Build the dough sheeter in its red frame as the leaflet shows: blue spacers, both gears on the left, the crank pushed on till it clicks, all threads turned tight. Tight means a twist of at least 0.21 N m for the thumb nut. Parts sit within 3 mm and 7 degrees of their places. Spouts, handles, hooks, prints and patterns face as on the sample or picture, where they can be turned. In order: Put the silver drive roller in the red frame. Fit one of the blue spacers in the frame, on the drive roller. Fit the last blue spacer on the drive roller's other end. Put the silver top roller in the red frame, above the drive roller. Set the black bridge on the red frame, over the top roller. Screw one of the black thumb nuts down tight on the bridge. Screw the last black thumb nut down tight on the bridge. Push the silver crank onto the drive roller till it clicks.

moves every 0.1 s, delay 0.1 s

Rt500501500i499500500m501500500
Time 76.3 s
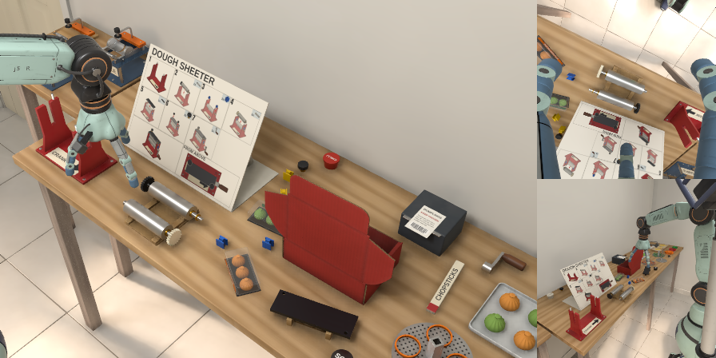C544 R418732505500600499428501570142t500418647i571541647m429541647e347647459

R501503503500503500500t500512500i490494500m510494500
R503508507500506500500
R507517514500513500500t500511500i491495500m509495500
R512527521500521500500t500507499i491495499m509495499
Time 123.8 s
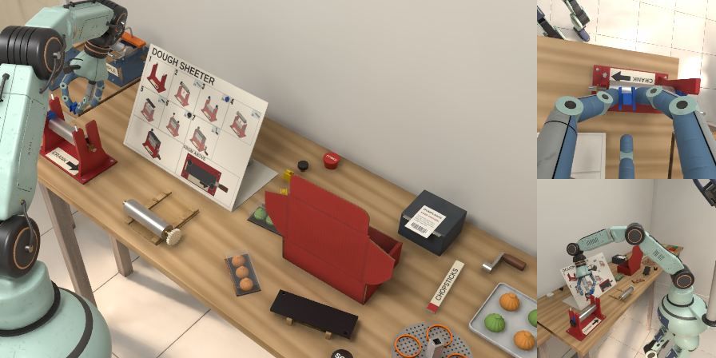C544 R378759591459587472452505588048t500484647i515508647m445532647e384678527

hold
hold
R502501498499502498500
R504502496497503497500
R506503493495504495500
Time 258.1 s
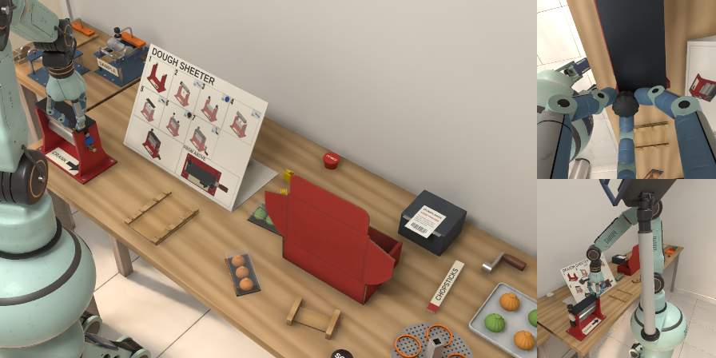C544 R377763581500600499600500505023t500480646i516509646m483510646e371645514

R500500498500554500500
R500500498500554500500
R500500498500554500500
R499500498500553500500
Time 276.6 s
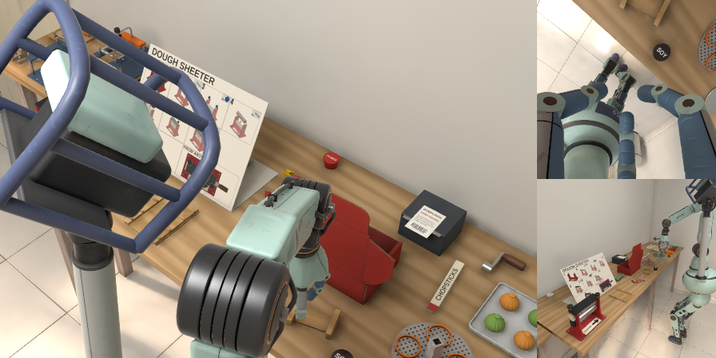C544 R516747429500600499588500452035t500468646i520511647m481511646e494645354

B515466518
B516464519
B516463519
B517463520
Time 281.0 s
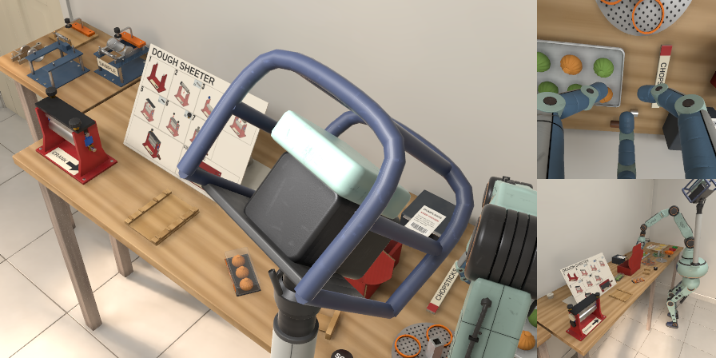C544 R612771461507599508451497587035t500468646i520511647m481511646e579663387

R524513523499464495500
R524513523499464494500
R523513522499464494500
R523513523498464494500
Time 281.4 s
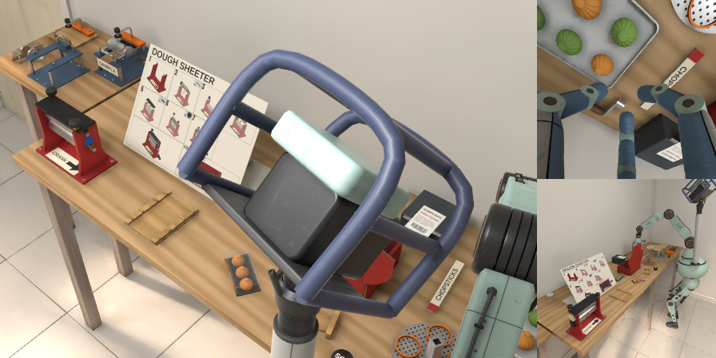C544 R623777471509599510413503549035t500468646i520511647m481511646e585672396

R524513522498465494500
R524513523498464494500
R524513523498464494500
R523513523498464493500
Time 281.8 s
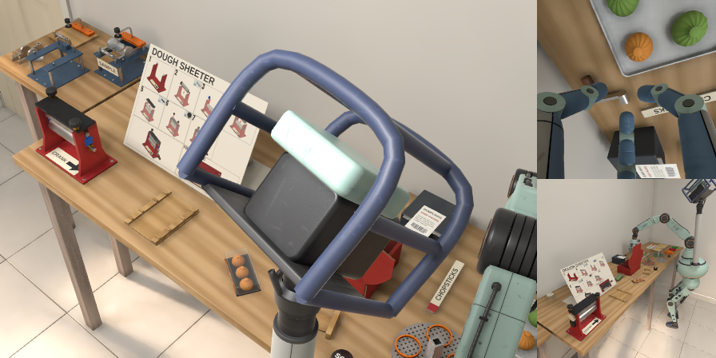C544 R633783481511599512401511496035t500468646i520511647m481511646e591683403

R524512522498465493500
R523512521498466494500
R521512520498468494500
R515509515499476495500
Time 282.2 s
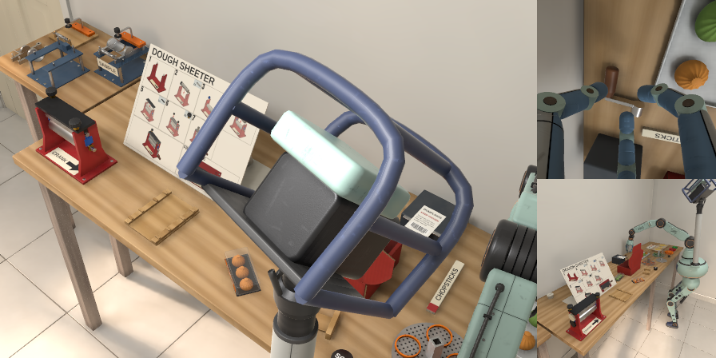C544 R644789490512598514418518446035t500468646i520511647m481511646e596696410

R510505510499485496500
R505502505500493498500
hold
hold
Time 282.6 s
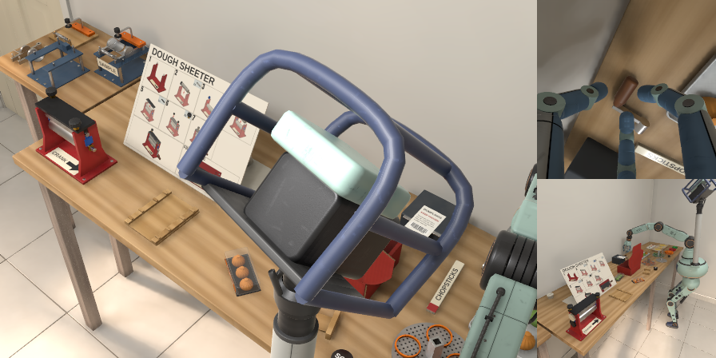C544 R648791495513598515436520426035t500468646i520511647m481511646e599705413

hold
R497508500
R494517500
R494522500
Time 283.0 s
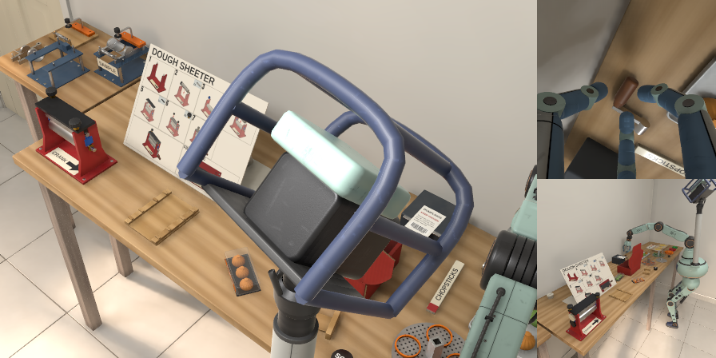C544 R648793495513598516435521426035t500468646i520511647m481511646e599705413

R496522500
R498519500
R499516500
R500510500
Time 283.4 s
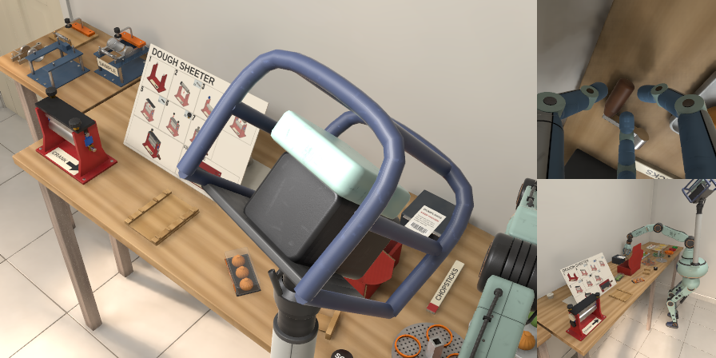C544 R646802495513598516435521427035t500468646i520511647m481511646e599708414

R500506500
R500503499
Rm500499501
Ri500502500
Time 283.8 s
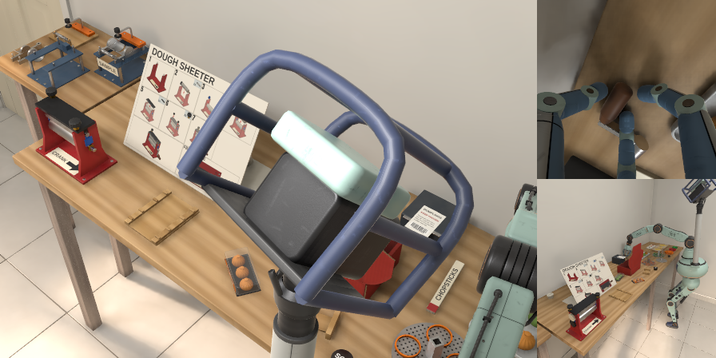C544 R646805495513598516435521427034t500468646i520510647m482511646e599709415

Ri501503500
Rt500510500i493499501m505496501
Rt500508502m505496501
Rt500509502i494498501
R500502501t500508501i500500501m501499500
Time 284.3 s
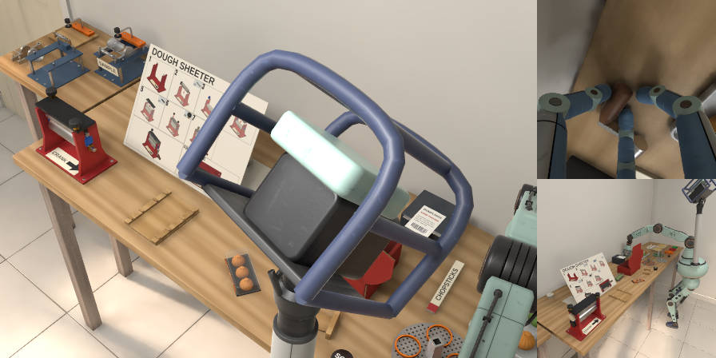C544 R646805495513598516435521426026t500474647i516510647m485508648e599709415

Rt500510500i498499500m503498499
Rt500513498i497499500
Rt500516495
Rt500521491
Rt500522490
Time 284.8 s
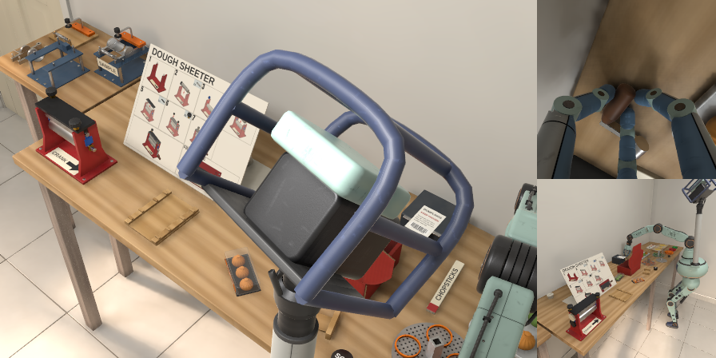C544 R646804495514598516435521427022t500478650i513511648m486510649e599709415

Rt500522489i499497499m502495499
Rt500522488
hold
hold
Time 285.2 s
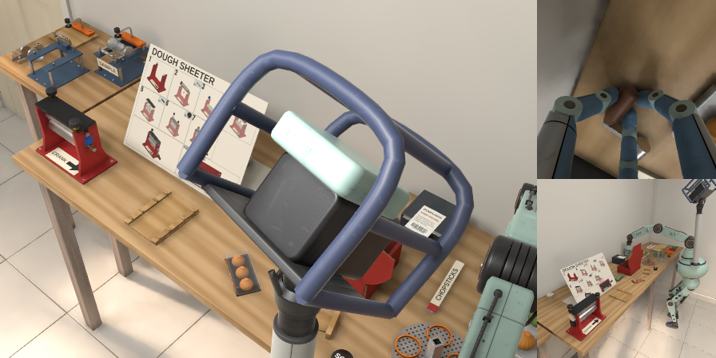C544 R646804495514598516435521427022t500482648i513514648m486513649e599709415

R499498499
R499491499
R499478500
R498467500
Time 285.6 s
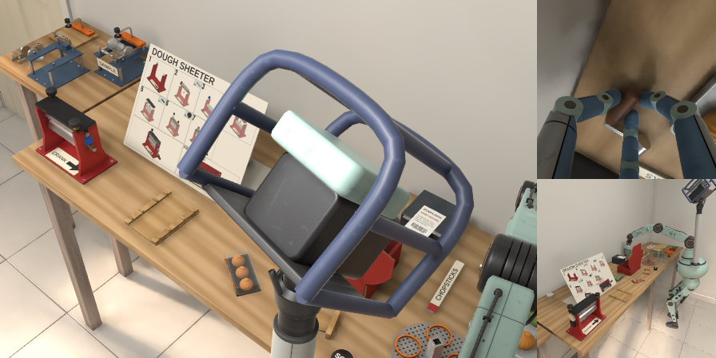C544 R646801495513598516435520426023t500485646i513518649m485516650e599708414

R495460501
R489456502
R482456503
R477456504
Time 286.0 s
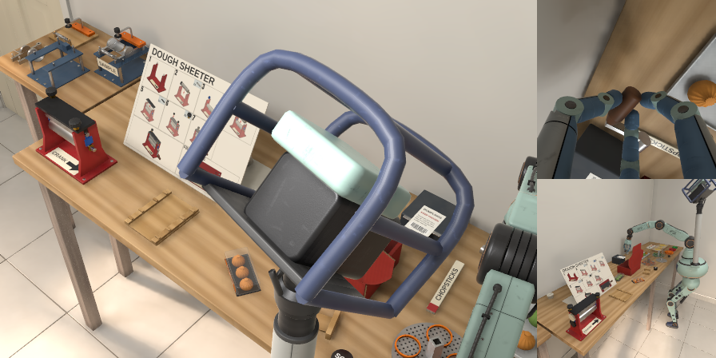C544 R643784496514598516436521427023t500486646i513518649m485516650e596699412

R475456504
R474456504
R473456505
R474457505
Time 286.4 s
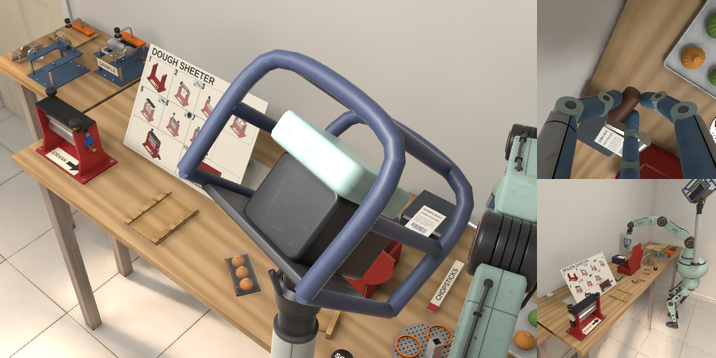C544 R631764498514598516435521427023t500486646i513518649m485517650e589689409

R476459504
R478461504
R483472503
R489483502
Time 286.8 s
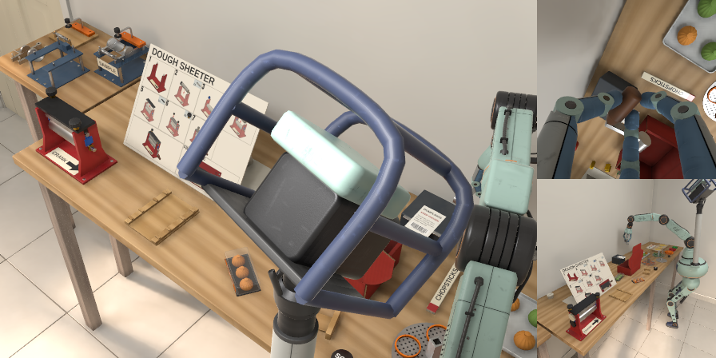C544 R621747500514598516435521427023t500486646i513518649m485517650e583684408

R495492501
hold
hold
hold
hold
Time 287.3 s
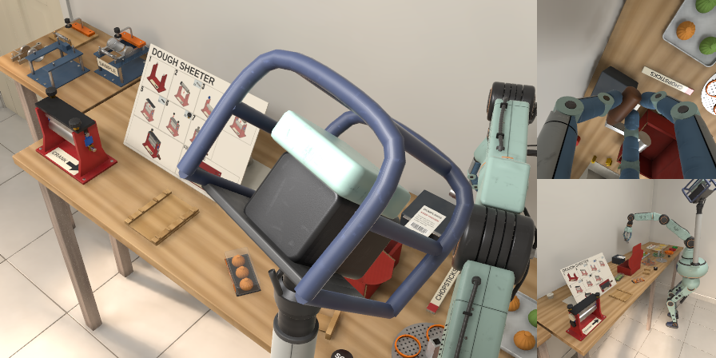C544 R620744500514598516435521427023t500486646i513518649m485517650e582684408

B500501500
B499503499
B497507498
B496510498
B495514497
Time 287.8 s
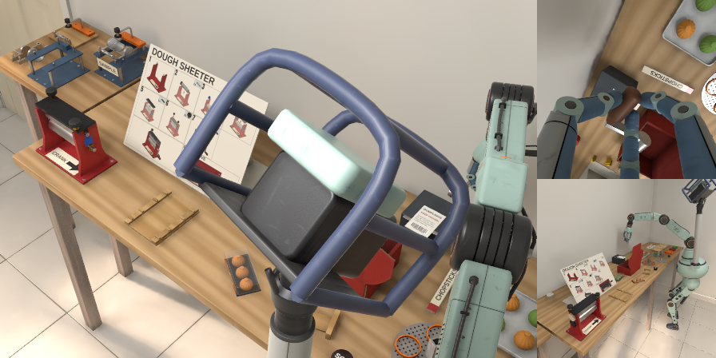C544 R618744500514598516435521427023t500486646i513518649m485517650e581684408

B494517496
B492520495
B491523495
B490526494
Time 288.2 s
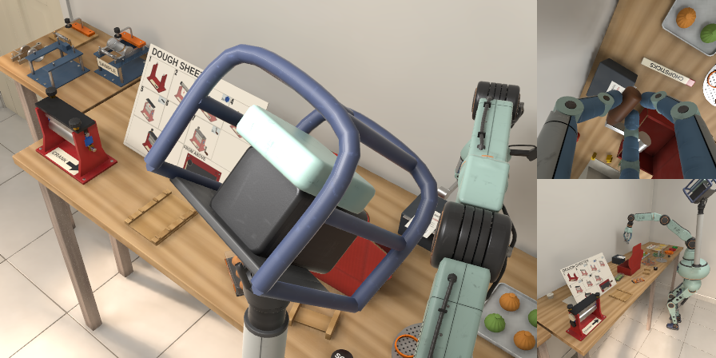C544 R612744501514598515434521428023t500486646i513518649m485517650e574684409

B489528494
B489530493
B488532492
B487534492
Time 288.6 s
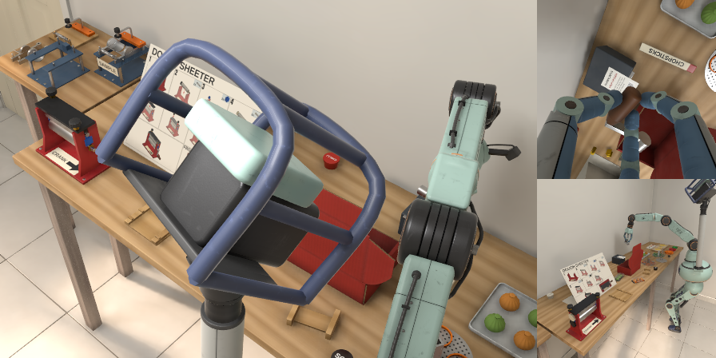C544 R602744501514598515433521429023t500486646i513518649m485517650e562684410

B487535492
B486537492
B486538491
B486539491
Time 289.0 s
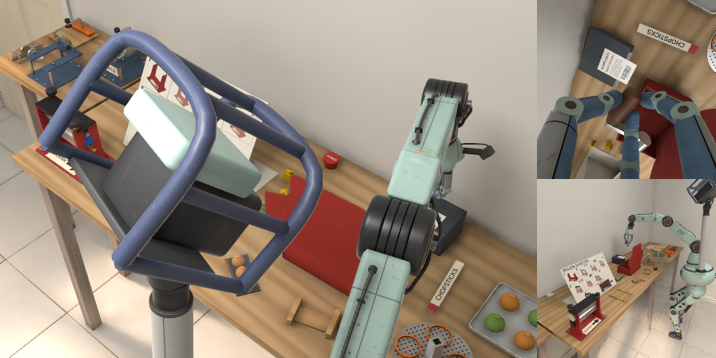C544 R589744502515598515431521431023t500486646i513518649m485517650e548684412

B485539491
B485539491
B485538491
B486539491
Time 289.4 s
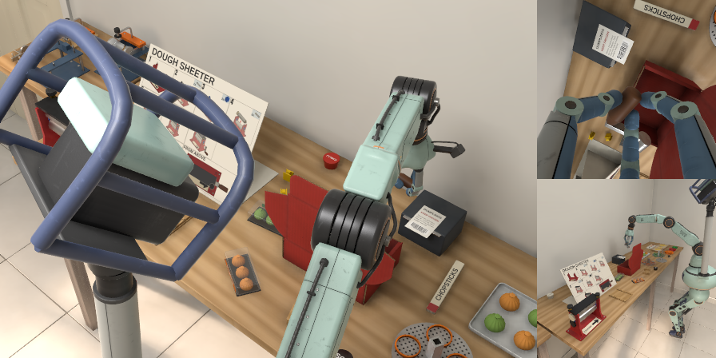C544 R575744504515598514429521433023t500486646i513518649m485517650e532684415

B486538491
B487536492
B487533492
B488532492
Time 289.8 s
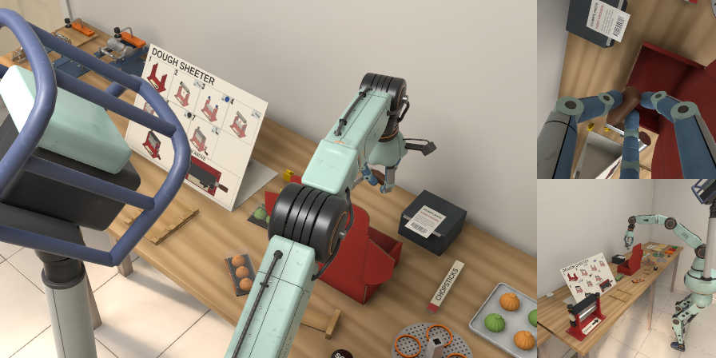C544 R562744506516598514427521435023t500486646i513518649m485517650e516684418

B488531493
B489528494
B490526494
B492522495
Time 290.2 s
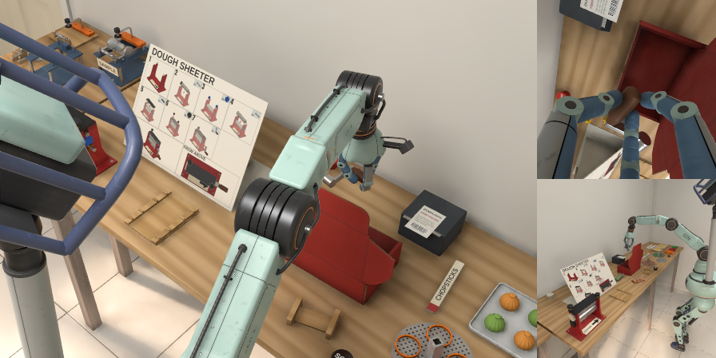C544 R552744508516598514426521436023t500486646i513518649m485517650e504684421

B493519495
B494516496
B495513497
B496510498
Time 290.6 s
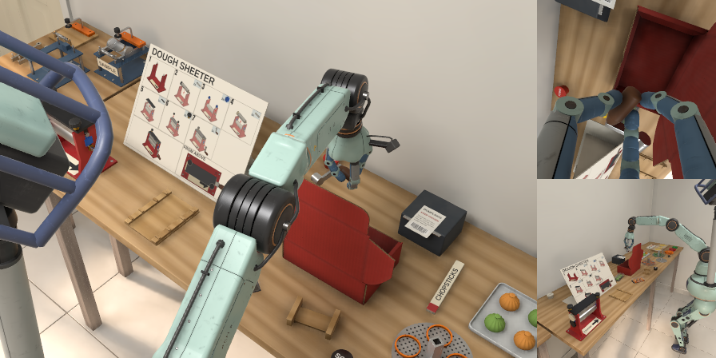C544 R546744509516598513425521437023t500486646i513518649m485517650e496684423

B497507498
hold
B502502504
B507505513
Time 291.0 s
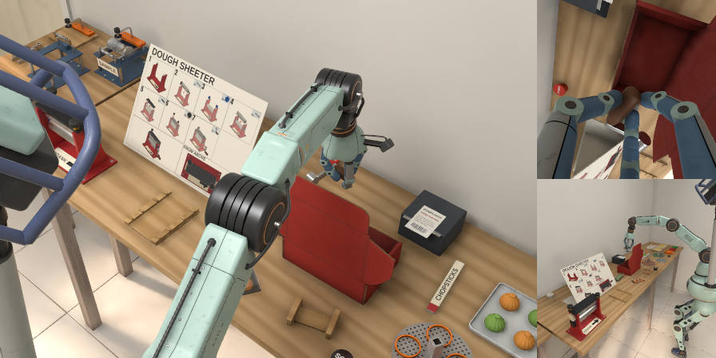C544 R544744509516598513425521437023t500486646i513518649m485517650e493684424

B513509525
B519513536
B524518547
B528521555
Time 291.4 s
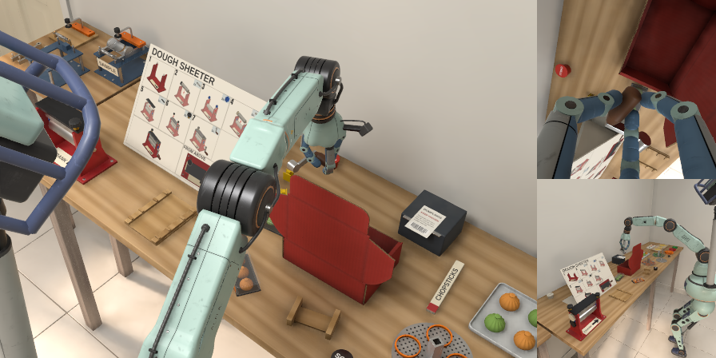C544 R531744524515598515431521431023t500486646i513518649m485517650e489683432

B532524563
B535527569
B537529575
B538530576
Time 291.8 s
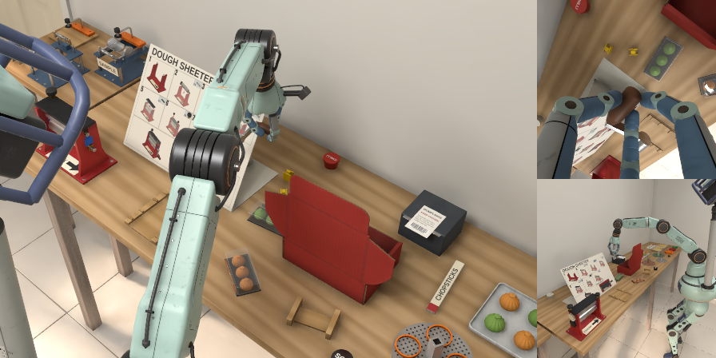C544 R497744553512598517445521419023t500486646i513518649m485517650e474684454

B539531579
B538529576
B536528573
B534526569
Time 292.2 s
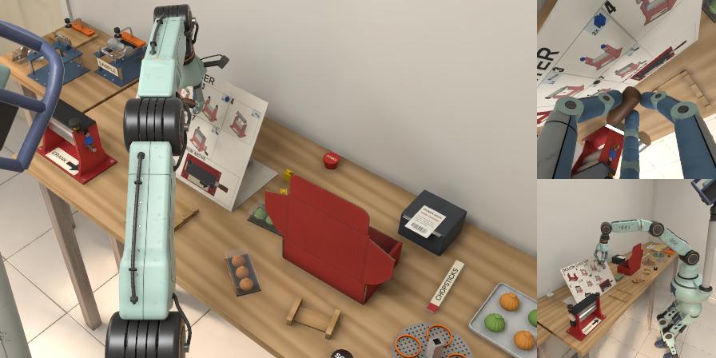C544 R450744578507598519466521408023t500486646i513518649m485517650e451684476

B531524563
B528521554
B523517546
B518513536
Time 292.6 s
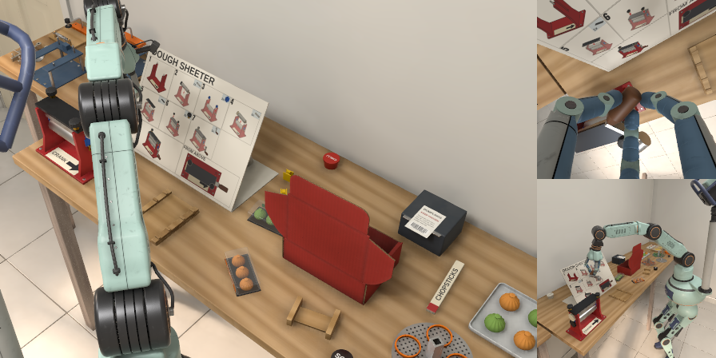C544 R410744589504598520483521404023t500486646i513518649m485517650e428684490

B513509525
B507505513
hold
hold
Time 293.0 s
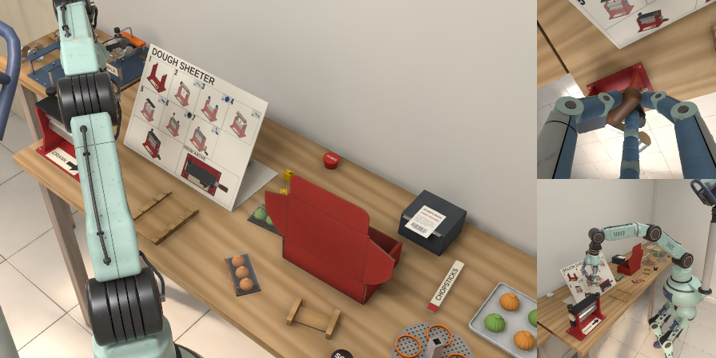C544 R395744591502598521490521403023t500486646i513518649m485517650e418684494

hold
hold
hold
hold
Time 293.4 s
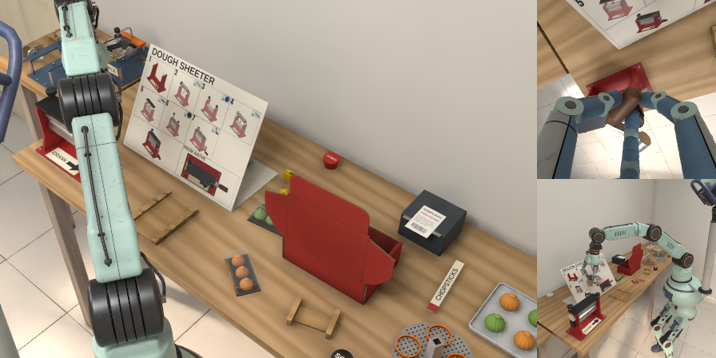C544 R396744591502598521489521403023t500486646i513518649m485517650e418684494

hold
R512509492498503501500
R523520485495506503500
R525532483493508504500
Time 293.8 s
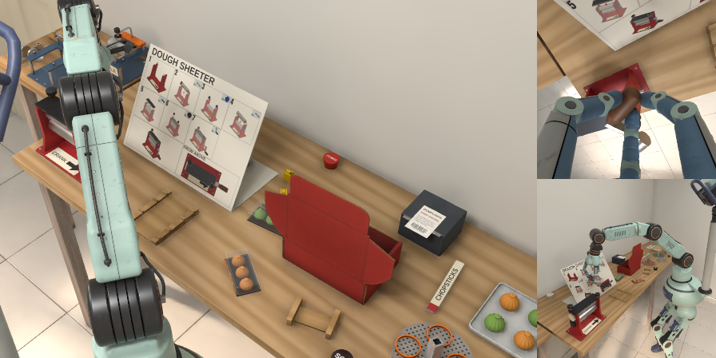C544 R399747588502598518486519403023t500486646i513518649m485517650e419682493

R520541484493509504500
R511547488493509503500
R504548491493509503500
R499544494493508502500
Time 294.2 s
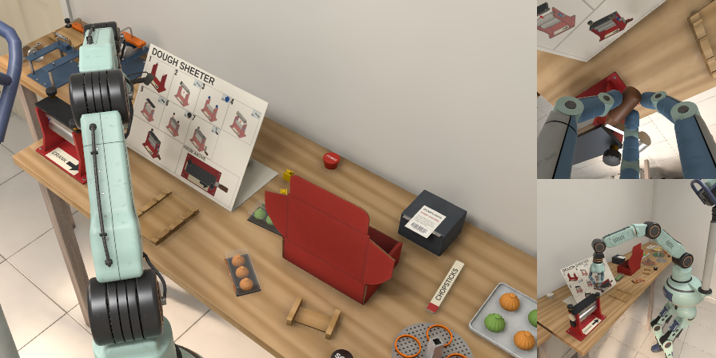C544 R406766582498600508473507404023t500486646i513518649m485517650e424681493

R497535495494507502500
R498520498
hold
hold
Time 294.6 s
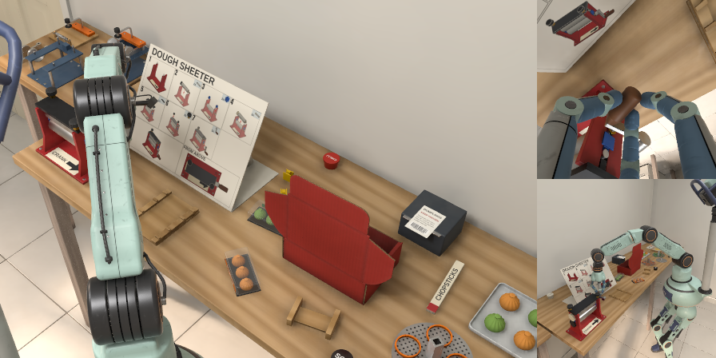C544 R405778580496600502465500406023t500486646i513518649m485517650e424687498

hold
R501502502
R502505504
R504509508499500499500
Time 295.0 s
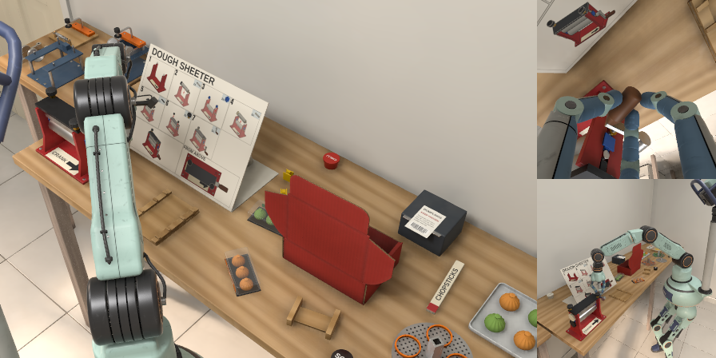C544 R406779581496600502465500406023t500486646i513518649m485517650e424688498

R506513512
R506514514
R504511513500500499500
R500506509
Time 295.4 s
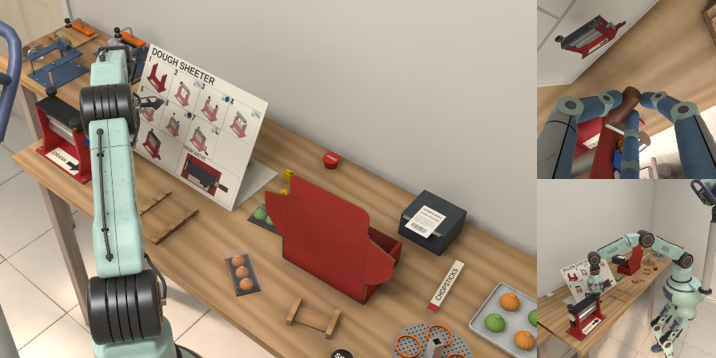C544 R408784586497600501465500406023t500486646i513518649m485517650e424695502

R496502505
R495500504
R496500503
R497500502
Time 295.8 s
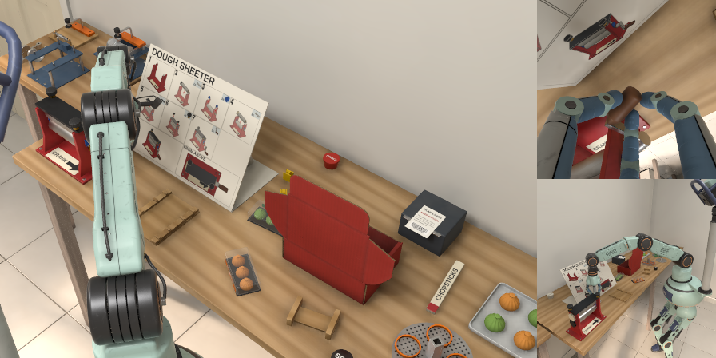C544 R407785588498600501465500406023t500486646i513518649m485517650e423700505

R497500500
R497500499
R497499497500501500500
R500499493500508500500
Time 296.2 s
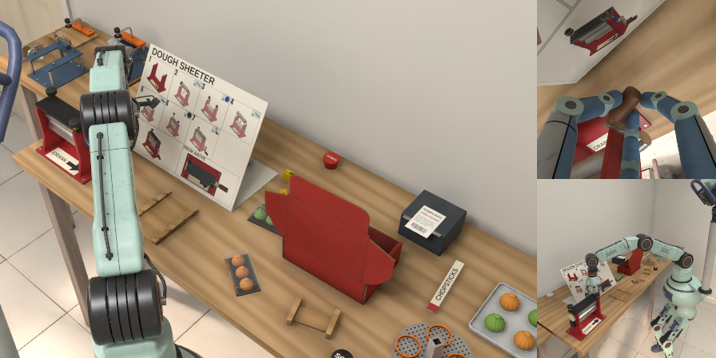C544 R405785588498600501465500406023t500486645i513518649m485517650e422700505

R502500489500515501500
R502500488500518501500
R501499489500517500500
R499499494500511500500
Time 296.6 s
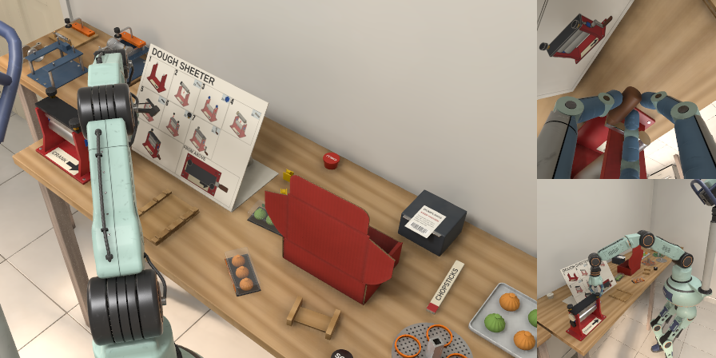C544 R406785584498600502445500416023t500486645i513519649m485517650e423695502

R498500500
hold
R500500501
hold
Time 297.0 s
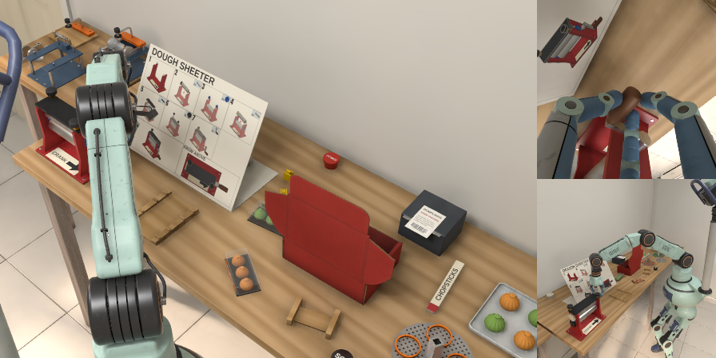C544 R405785583498600502440500420023t500486645i513519649m485517650e423693501

hold
R498500501
R497500502
R497500503
R497499503
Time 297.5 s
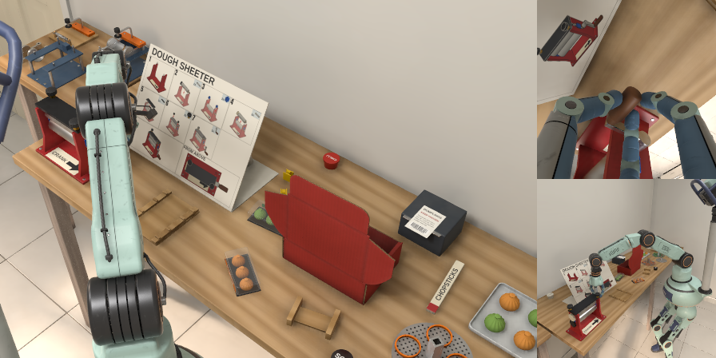C544 R405785584498600502440500420023t500486645i513519649m485517650e422694502

R497499503
R496499502
R495500502
R495500503t500497502m501490498
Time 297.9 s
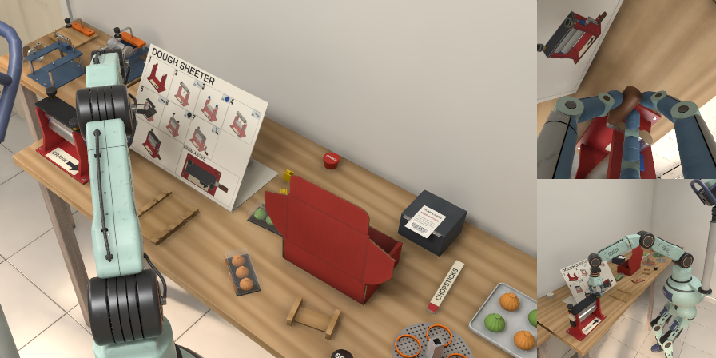C544 R404785585498600502440500420023t500486645i514518649m486517650e422696502

R495500503t500495503m501491499
R496500502t500494503m500493499
R501500500t500498502i497494498
R504500498500500500500t500501499i498496499m499497500
